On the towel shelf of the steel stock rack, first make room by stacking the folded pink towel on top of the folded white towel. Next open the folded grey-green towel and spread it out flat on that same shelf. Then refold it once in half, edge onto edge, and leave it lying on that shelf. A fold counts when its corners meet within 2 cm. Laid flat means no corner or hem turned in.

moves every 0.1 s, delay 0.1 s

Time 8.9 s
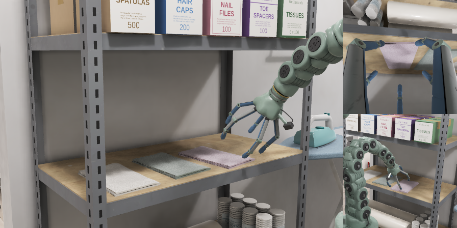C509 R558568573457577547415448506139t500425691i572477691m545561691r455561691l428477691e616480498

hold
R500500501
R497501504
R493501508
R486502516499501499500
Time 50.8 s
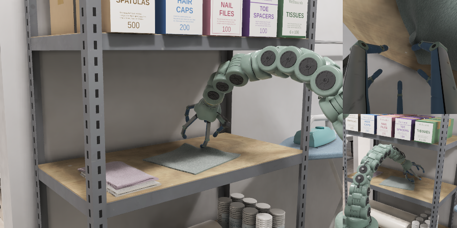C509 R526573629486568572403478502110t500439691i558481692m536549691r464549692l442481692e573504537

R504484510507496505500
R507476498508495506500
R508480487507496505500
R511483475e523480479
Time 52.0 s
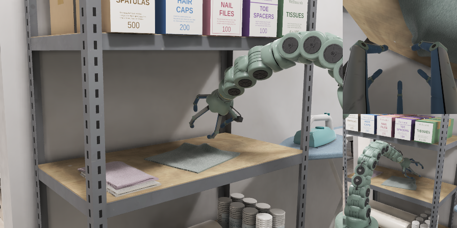C509 R533562622477559578405470494110t500439691i558481692m536549691r464549692l442481692e586494528

R496504486496499501500t500509500i492503500m495493500r505493500l507502500
R493506476492497502500t500512500i489504500m493490500r507490500l511504500
R491509468489497503500t500512500i489504500m493490500r507490500l511504500
R488510462487496504500t500512500i489504500m493490500r507490500l511504500
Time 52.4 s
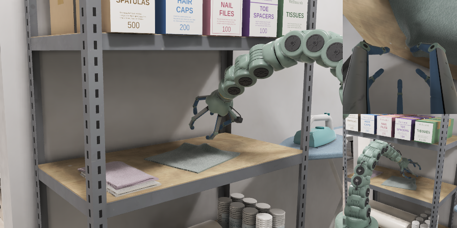C509 R531563616475563573405468494093t500447691i551484692m531543691r469543692l449483692e588493527

R488511460486496504500t500506500i494502500m497496500r503496500l506502500
R488511460486496504500t500508499i487504498m492490498r508489498l513504498
R487511459486496504500t500502500i498501500m499498500r501498500l502501500
R488511460486496503500t500503499i496501499m497496499r503496499l505502499
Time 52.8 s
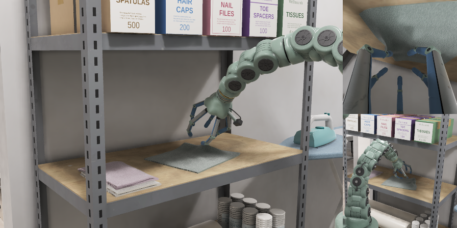C509 R525569598467574559408462496069t500459691i539487691m524533691r476533691l461487691e593491526

R488511462486496503500t500514497i482506496m489485496r511485496l519506495
R489511467488496504500t500501500i500500501m500500501r500500501l501500500
R492511473490497503500t500496502i505498502l494498502
R495511480494498502500e504506505
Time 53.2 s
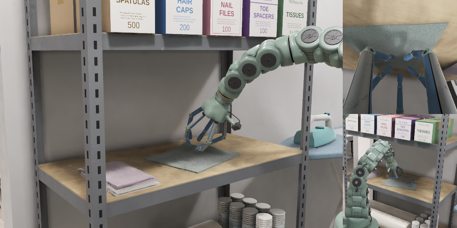C509 R520574581460581542410456498044t500469689i526491689m516522689r484522689l475492689e596492527

R497510487r498503500
R499511491499500500500
R499512493
R500512493
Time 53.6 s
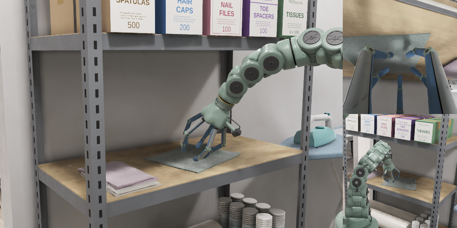C509 R518579573457583537411454499064t500462692i536488692m522531692r478530691l464488692e597493527

R500510493
R497506493500501500500
R494502491500502500500
R492500486500503500500
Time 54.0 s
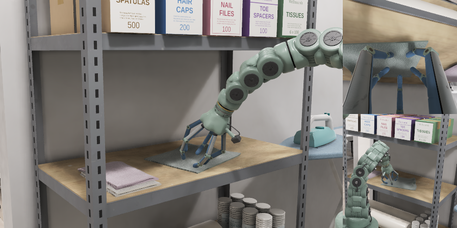C509 R518583570458583537411455500063t500462692i535489691m522531692r478531691l464488692e594494525

R490500484500504500500t500499500
R489500482499504501500i502499500
R488500482500504501500
R489500482500505500500i503499500
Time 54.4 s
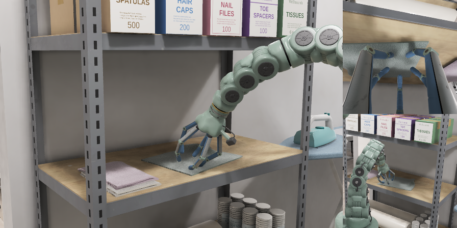C509 R514583564460583539411455505063t500462691i535489691m522531692r478531691l464488692e589492519

R488500481500505500500t500499500
R489500482500505501500
R489500483500504500500
R491500486500503500500t500499500
